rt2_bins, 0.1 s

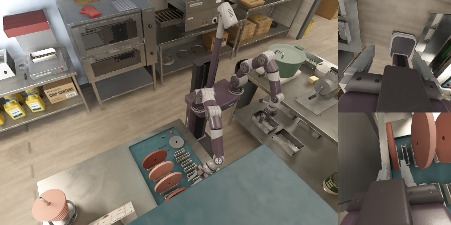R 505 -560 184, -3 -77 -63, -100 3 1, 30. L 398 187 229, 0 0 -100, 0 -100 0, 94. Base. Camera 868 -937 1398, -57 34 -75, 51 86 0

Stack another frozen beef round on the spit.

0 129 127 126 128 128 128 174 128 128 128 128 128 128 0 128 128 128
